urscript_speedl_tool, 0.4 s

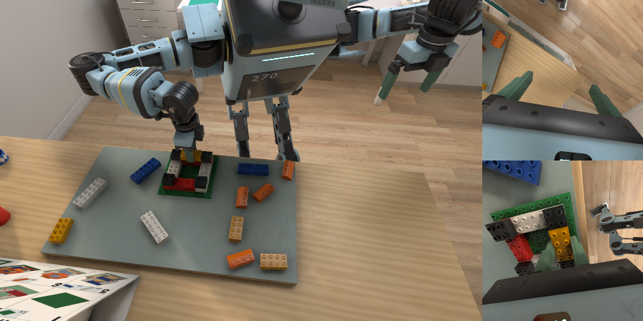R -155 619 534, -2 100 0, 10 0 100, 31. L 413 403 559, 0 100 0, 97 0 24, 110. Base. Camera 683, 0 77 63, 100 0 0

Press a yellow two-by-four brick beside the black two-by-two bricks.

speedl(in_tool([0.003, 0.007, 0.011, 0.00, 0.00, 0.00]), a=5) # right
rq_move(208) # right
speedl(in_tool([0.000, 0.000, 0.000, 0.00, 0.00, 0.00]), a=5) # left
rq_move(0) # left
set_base([0.000, 0.000, 0.000])
